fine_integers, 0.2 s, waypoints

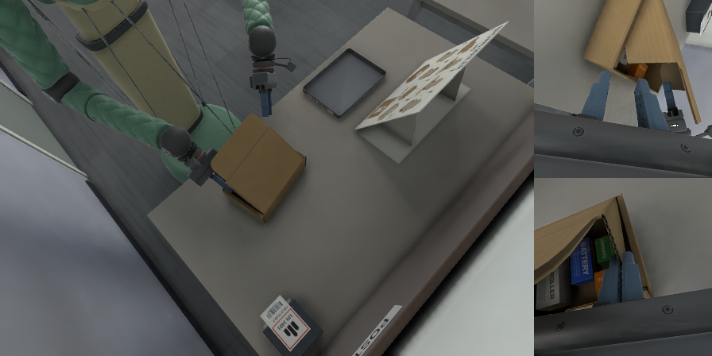R 610 -242 104, 81 1 -58, -5 -99 -10, 2. L 560 22 140, 46 -60 -65, 21 -63 74, 30. Base. Camera 941 -374 929, -29 25 -93, 80 59 -9
60990,-24227,10409,-27367,1390,-14071,198,55966,2221,13983,22643,5034,4543,3002,0,0,0

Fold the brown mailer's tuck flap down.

60952,-24250,10471,-27339,1423,-14165,0,55701,2887,15593,20616,5762,1776,6002,-3,5,0
